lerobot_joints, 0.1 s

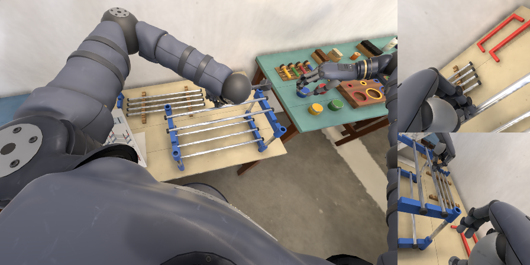R joints 70 24 -48 36 109 -95 -88, 639 -177 265, -4 34 -94, -11 93 34, 36, tips 15 21 124, 24 72 126, 6 72 125, -10 40 66, -21 39 60. L joints 88 27 -103 119 54 -104 130, 466 106 224, 0 1 -100, -79 -62 0, 0, tips 15 -50 121, 24 -48 125, 5 -47 123, -10 -40 61, -21 -40 55. Torso joints 694. Base. Head 25 63. Camera 107 27 685, 41 19 -89, 42 -91 0
{"right_j1.pos": 70.4, "right_j2.pos": 24.0, "right_j3.pos": -47.8, "right_j4.pos": 36.3, "right_j5.pos": 109.4, "right_j6.pos": -94.5, "right_j7.pos": -88.0, "right_grip.pos": 38, "right_thumb_x.pos": 15.2, "right_thumb_y.pos": 20.7, "right_thumb_z.pos": 124.3, "right_index_x.pos": 23.9, "right_index_y.pos": 71.9, "right_index_z.pos": 125.7, "right_middle_x.pos": 5.9, "right_middle_y.pos": 71.9, "right_middle_z.pos": 124.8, "right_ring_x.pos": -9.8, "right_ring_y.pos": 40.1, "right_ring_z.pos": 66.0, "right_little_x.pos": -21.4, "right_little_y.pos": 39.5, "right_little_z.pos": 59.8, "left_j1.pos": 88.1, "left_j2.pos": 26.8, "left_j3.pos": -102.5, "left_j4.pos": 119.0, "left_j5.pos": 54.4, "left_j6.pos": -104.3, "left_j7.pos": 130.3, "left_grip.pos": 0, "left_thumb_x.pos": 15.1, "left_thumb_y.pos": -49.7, "left_thumb_z.pos": 121.1, "left_index_x.pos": 24.3, "left_index_y.pos": -48.2, "left_index_z.pos": 124.7, "left_middle_x.pos": 4.8, "left_middle_y.pos": -47.3, "left_middle_z.pos": 123.3, "left_ring_x.pos": -9.8, "left_ring_y.pos": -40.3, "left_ring_z.pos": 60.5, "left_little_x.pos": -21.1, "left_little_y.pos": -40.2, "left_little_z.pos": 54.7, "t1.pos": 693.7, "forward.pos": 0.0, "left.pos": 0.0, "turn_left.pos": 0.0, "pan.pos": 25.0, "tilt.pos": 63.0}

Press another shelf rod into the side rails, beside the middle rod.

{"right_j1.pos": 70.7, "right_j2.pos": 23.5, "right_j3.pos": -47.9, "right_j4.pos": 35.1, "right_j5.pos": 109.3, "right_j6.pos": -94.7, "right_j7.pos": -88.6, "right_grip.pos": 37, "right_thumb_x.pos": 14.8, "right_thumb_y.pos": 20.3, "right_thumb_z.pos": 124.3, "right_index_x.pos": 24.0, "right_index_y.pos": 71.8, "right_index_z.pos": 125.7, "right_middle_x.pos": 5.4, "right_middle_y.pos": 71.9, "right_middle_z.pos": 124.8, "right_ring_x.pos": -9.8, "right_ring_y.pos": 40.1, "right_ring_z.pos": 65.9, "right_little_x.pos": -20.8, "right_little_y.pos": 39.6, "right_little_z.pos": 59.0, "left_j1.pos": 89.1, "left_j2.pos": 26.0, "left_j3.pos": -106.3, "left_j4.pos": 118.1, "left_j5.pos": 54.5, "left_j6.pos": -101.4, "left_j7.pos": 131.9, "left_grip.pos": 0, "left_thumb_x.pos": 13.9, "left_thumb_y.pos": -44.8, "left_thumb_z.pos": 122.1, "left_index_x.pos": 24.5, "left_index_y.pos": -49.1, "left_index_z.pos": 125.5, "left_middle_x.pos": 5.5, "left_middle_y.pos": -49.9, "left_middle_z.pos": 125.2, "left_ring_x.pos": -9.9, "left_ring_y.pos": -40.9, "left_ring_z.pos": 58.4, "left_little_x.pos": -21.1, "left_little_y.pos": -40.7, "left_little_z.pos": 52.7, "t1.pos": 693.8, "forward.pos": 0.0, "left.pos": 0.0, "turn_left.pos": 0.0, "pan.pos": 25.0, "tilt.pos": 63.0}
